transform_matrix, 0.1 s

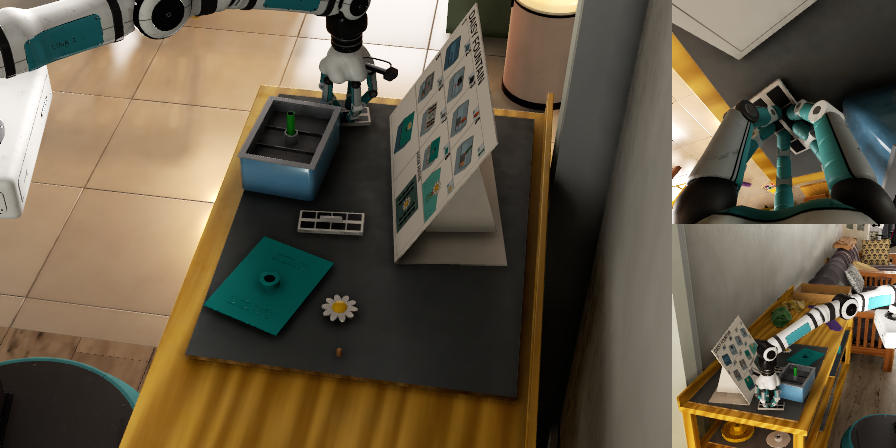R 682 411 33, 1 0 -100, -100 -3 -1, 22, tips 0 -18 147, 18 -6 147, 12 16 146, -12 16 146, -18 -6 147. Base. Camera 588 -1390 1338, 3 75 -67, 100 -4 0
matrix: 0.026 -1.000 0.007 0.682 -1.000 -0.026 -0.001 0.411 0.001 -0.007 -1.000 0.033; gripper: 0.022; thumb: 0.000 -0.018 0.147; index: 0.018 -0.006 0.147; middle: 0.012 0.016 0.146; ring: -0.012 0.016 0.146; little: -0.018 -0.006 0.147
base: 0.000 0.000 0.000

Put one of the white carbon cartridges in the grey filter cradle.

matrix: 0.026 -1.000 0.003 0.681 -1.000 -0.026 -0.003 0.410 0.003 -0.003 -1.000 0.030; gripper: 0.014; thumb: 0.000 -0.013 0.147; index: 0.014 -0.005 0.147; middle: 0.008 0.012 0.146; ring: -0.009 0.013 0.146; little: -0.014 -0.005 0.147
